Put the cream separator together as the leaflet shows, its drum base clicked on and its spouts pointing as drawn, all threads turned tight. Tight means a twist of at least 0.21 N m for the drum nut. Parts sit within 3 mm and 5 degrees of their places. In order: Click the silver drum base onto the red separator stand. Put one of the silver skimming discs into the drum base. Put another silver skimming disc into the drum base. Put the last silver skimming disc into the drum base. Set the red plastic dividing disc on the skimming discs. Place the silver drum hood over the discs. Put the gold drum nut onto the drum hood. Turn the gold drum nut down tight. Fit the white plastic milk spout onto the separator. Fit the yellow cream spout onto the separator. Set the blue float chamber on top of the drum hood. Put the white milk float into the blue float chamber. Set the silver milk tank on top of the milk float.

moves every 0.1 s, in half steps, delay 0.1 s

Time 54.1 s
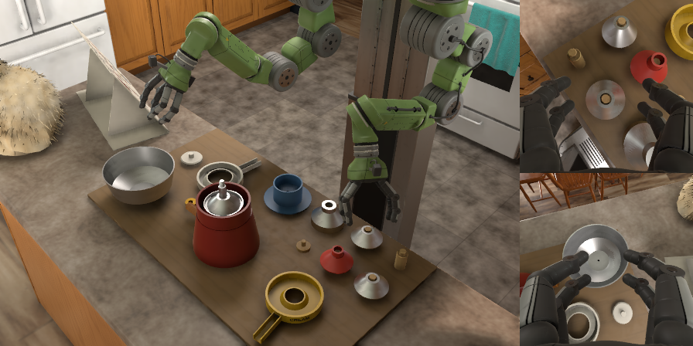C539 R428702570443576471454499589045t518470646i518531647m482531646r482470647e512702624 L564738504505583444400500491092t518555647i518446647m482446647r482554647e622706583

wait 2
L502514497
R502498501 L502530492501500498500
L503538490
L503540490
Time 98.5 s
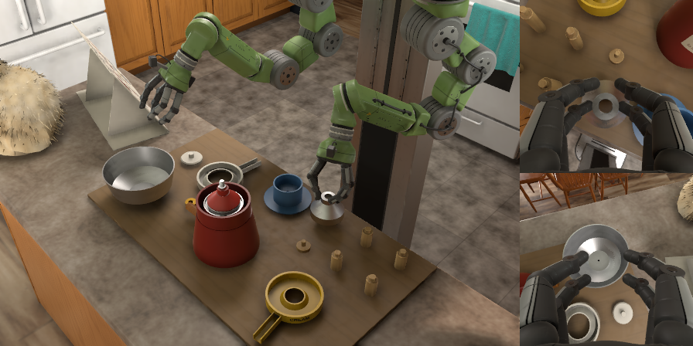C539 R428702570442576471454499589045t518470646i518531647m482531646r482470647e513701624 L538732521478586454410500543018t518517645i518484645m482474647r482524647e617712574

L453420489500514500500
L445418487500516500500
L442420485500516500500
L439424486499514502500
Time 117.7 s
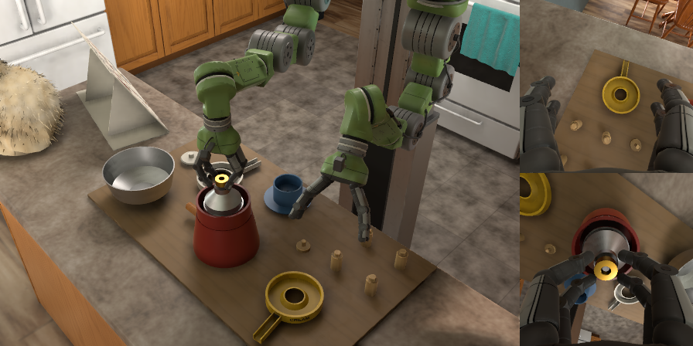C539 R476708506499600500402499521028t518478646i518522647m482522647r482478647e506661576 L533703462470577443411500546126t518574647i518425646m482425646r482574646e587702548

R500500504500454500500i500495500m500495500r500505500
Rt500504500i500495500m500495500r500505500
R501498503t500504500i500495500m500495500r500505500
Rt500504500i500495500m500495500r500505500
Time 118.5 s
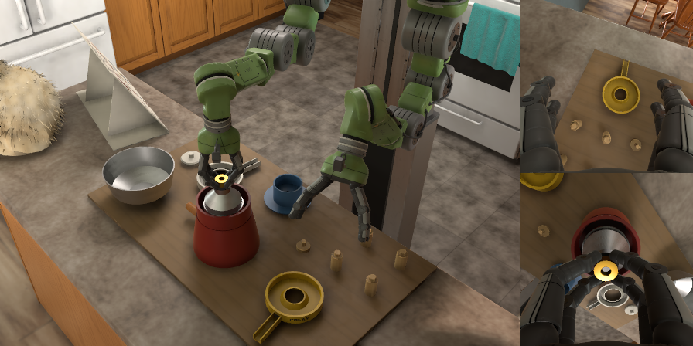C539 R476708506499600500400499505009t519487647i518512647m482512647r482486647e506660576 L533703462470577443411500546126t518574647i518425646m482425646r482574646e587702548

R501500503500608500500t500499500i500494500
R501498503500610500500
R502500504500610500500t500503499i500497498m500497499r500505498
R502500504500610500500t500508497i500490495m500488496r500513495
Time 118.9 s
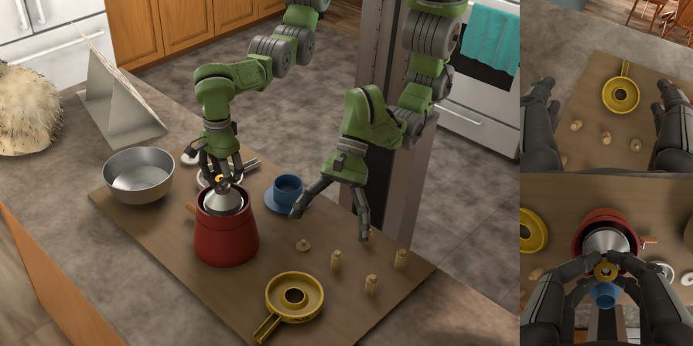C539 R475708506500600501443499582005t519487647i518508647m482515647r482485647e506666574 L533703462470577443411500546126t518574647i518425646m482425646r482574646e587702548

R502498504500608500500t500513495i500484491m500481492r500519492e498508496
R502498504499610502500t500512494i500482490m500479490r500521490e497500498
R502498504499610502500t500509496m500480491e497498498
R502496501500608500500r500520491e499496497
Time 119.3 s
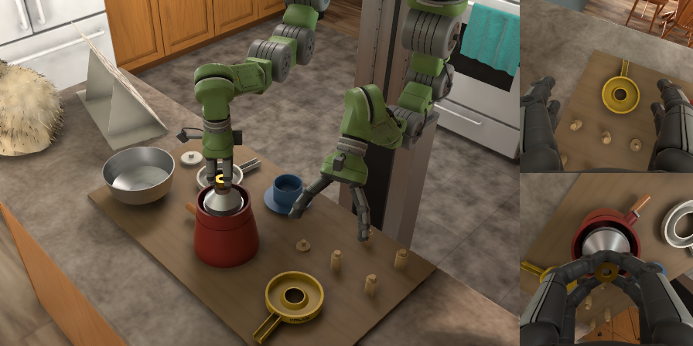C539 R475708507500600500523500597000t519493644i518506645m482512646r482488646e506667574 L533703462470577443411500546126t518574647i518425646m482425646r482574646e587701548

R502496501500608500500e498496496
R502496501500610500500e499496497
R502496501500610500500e497496498
R502496501499610502500e498498496
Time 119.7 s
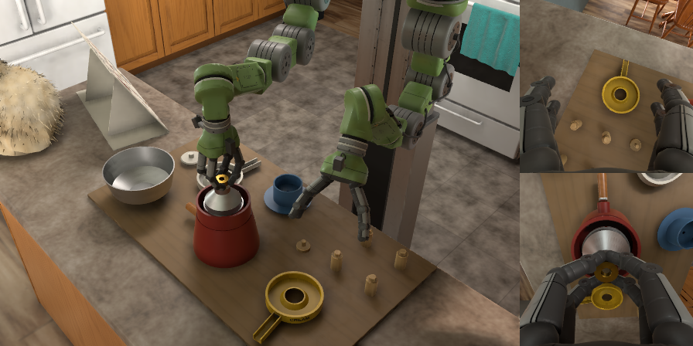C539 R476708507501600501587499549000t519493644i518506645m482512646r482488646e505667574 L533702462470577443411500546126t518574647i518425646m482425646r482574646e587701548

R500496500499610502500e499498497
R500496500500608500500e498496496
R500496500500608500500e498496496
R498496499500610500500e498498496
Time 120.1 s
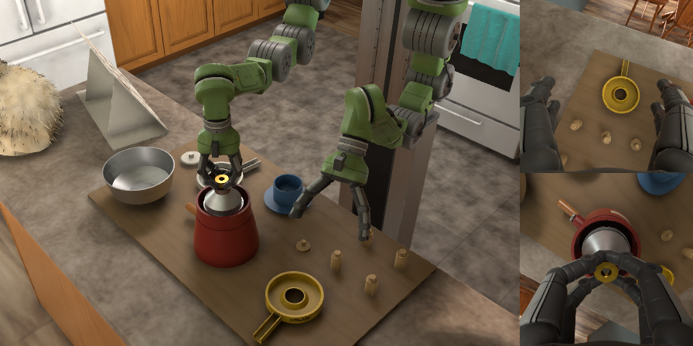C539 R476708507501600500598499478000t519493644i518505645m482512646r482488646e505667574 L533702462470577443411500546126t518574647i518425646m482425646r482574646e587701548

R497496501500610500500e499498497
R497496501500610500500e498498499
R497496501499610502500e498498499
R496496502499608502500
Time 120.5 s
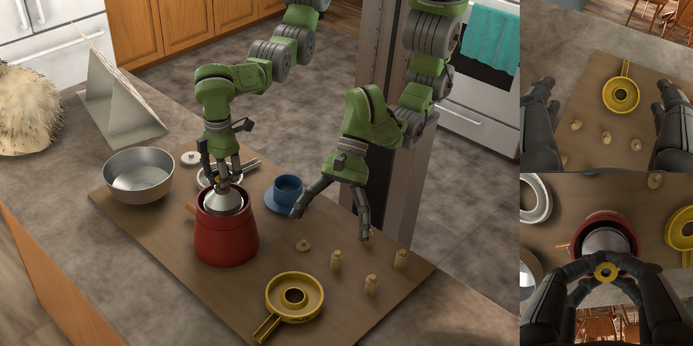C539 R476709506500600500540500408000t519493644i518505645m482512646r482488646e505668574 L534703462470577443411500546126t518574647i518425646m482425646r482574646e587702548

R496496502500608500500e496502495
R496496502500610500500e497496498
R498496503500610500500e498494499
R497496505499610502500
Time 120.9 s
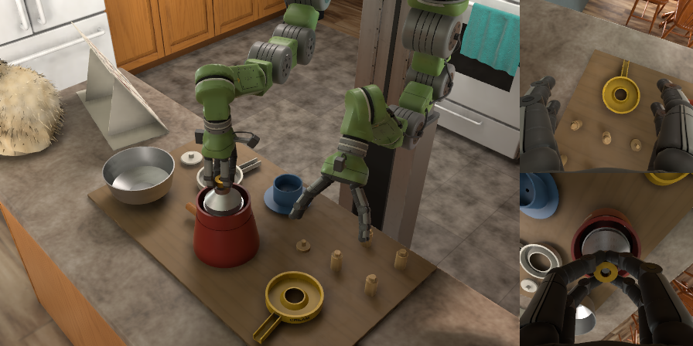C539 R476709506500600500459500409000t519493644i518505645m482512646r482488646e505668574 L534703462470577443411500546126t518574647i518425646m482425646r482574646e587701548

R497496505499610502500e496512495
R497496505500610500500t499507496i500485492m500483492r500518491
R499496506500610500500t499501499i500494496m500491496r500510495
R500496504499592502500t499492501i500507500m500502499r500499499
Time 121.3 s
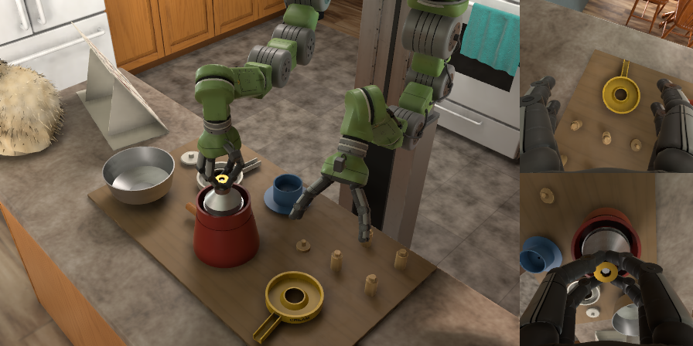C539 R476709506500600500409500459000t519493644i518505645m482512646r482488646e505671573 L534703462470577443411500546126t518574647i518425646m482425646r482574646e587702548

R500496504497550501500t499488502i500513501m500507500r500494500
Rt500488503i500515502m500507501r500494501
Rt500491502i500513502m500506502r500495501
Rt500497501i500505501m500503501
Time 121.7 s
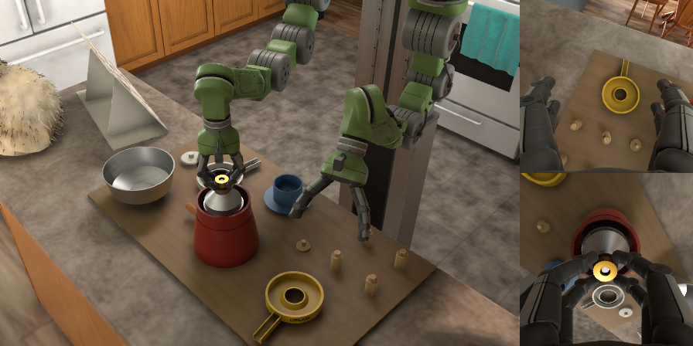C539 R475708506500600499400500491023t518480647i518519647m482519647r482481647e505673573 L533702462470577443411500546126t518574647i518425646m482425646r482574646e587701548

Rt500501500i500501500r500499500
R501500503500496500500i500498500m500499500
R502498505500464500500r500501500
R502498505500420500500
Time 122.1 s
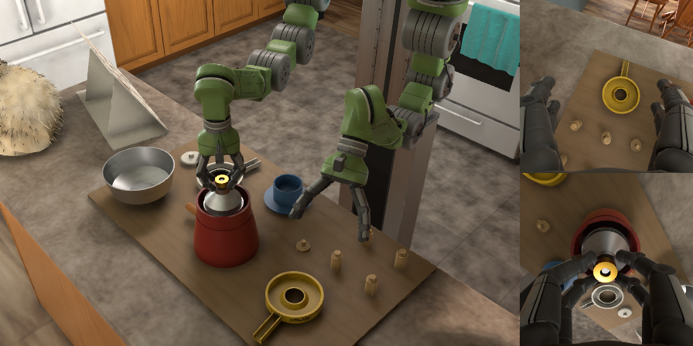C539 R476708506500600499402500479023t518481647i518520647m482519647r482480647e505673573 L533703462470577443411500546126t518574647i518425646m482425646r482574646e587701548

R501498507500396500500
R502498505500392500500
R500498504500392500500
R501498503500392500500
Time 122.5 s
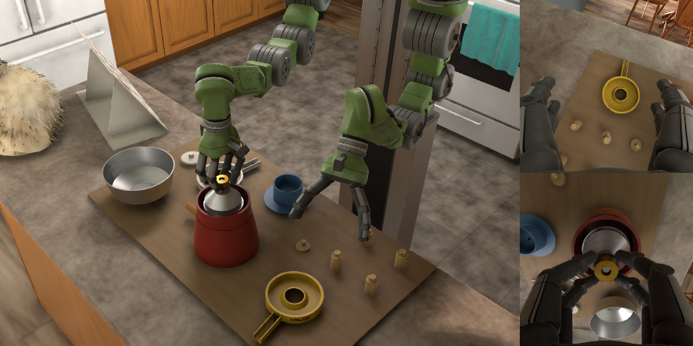C539 R476708506500600500447500415022t518481647i518519647m482519647r482481647e505669574 L533703462470577443411500546126t518574647i518425646m482425646r482574646e587701548

R501498503500392500500
R500498504500392500500
R500498504500392500500
R500498504500392500500
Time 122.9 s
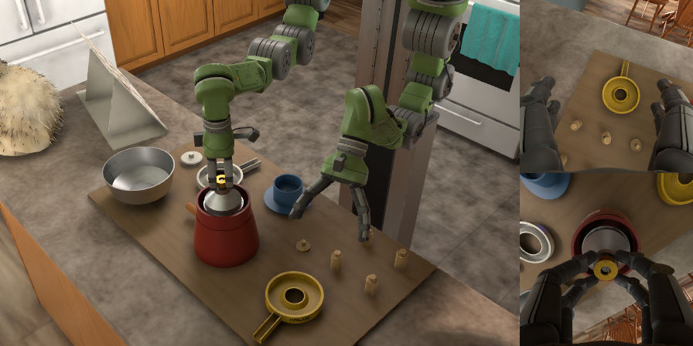C539 R476708506500600500527500404022t518481647i518519647m482519647r482481647e506665575 L533703462470577443411500546126t518574647i518425646m482425646r482574646e587701548

R501498503500392500500
R501498503500392500500e500488500
R502498504498392499500
R500498504500392500500e500498500
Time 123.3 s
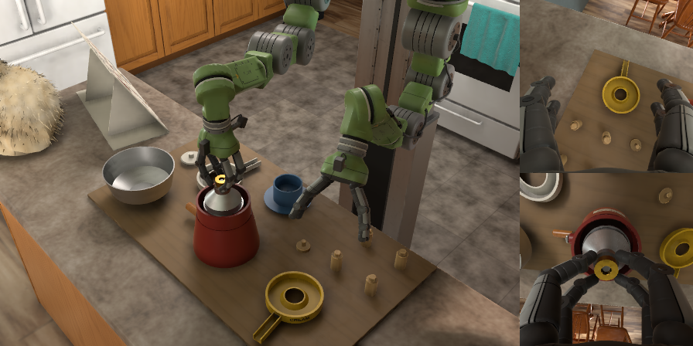C539 R476708506500600500584500445022t518481647i518519647m482519647r482481647e506662575 L533703462470577443411500546126t518574647i518425646m482425646r482574646e587701548

R500498504500392500500e499504497
R502498504500392500500e499502497
R500498504500392500500e501498498
R500500504500392500500e499500497
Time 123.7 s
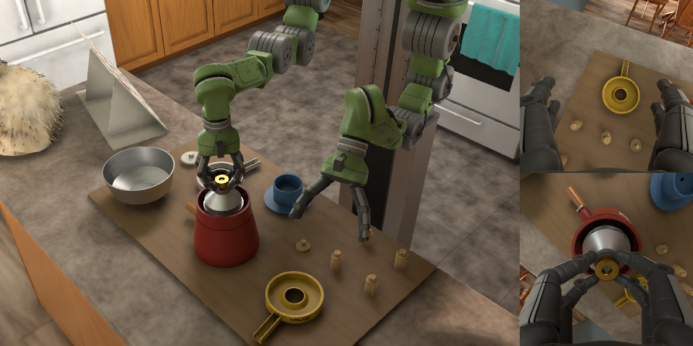C539 R476708506500600501594500534022t518481647i518519647m482519647r482481647e506662575 L533703462470577443411500546126t518574647i518425646m482425646r482574646e587702548

R500500504500392500500e498502499
R501498503500390500500e501502498
R501498503500390500500e501500498
R502498504500392500500e500500500
